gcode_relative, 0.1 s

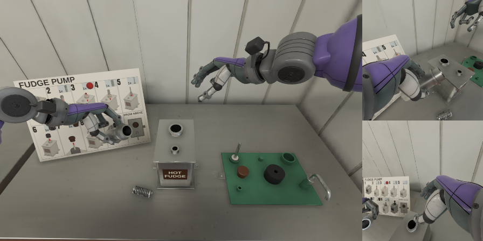R 514 -99 1153, 4 67 -74, 100 3 8, 52, tips 15 14 125, 23 80 126, 6 80 126, -10 40 66. L 466 141 1049, -21 -48 -85, -92 40 0, 24, tips 14 -26 124, 23 -64 125, 6 -65 125, -10 -43 56. Base. Head -6 43. Camera 115 -8 1415, 73 -7 -68, -10 -100 0

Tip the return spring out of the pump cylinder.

T1 G91 G1 X-0.5 Y2.2 Z4.1 A-3.3 B-0.1 C0.4 S51.8
T2 G91 G1 X4.6 Y-9.3 Z5.6 A-3.5 B1.4 C0.2 S9.3
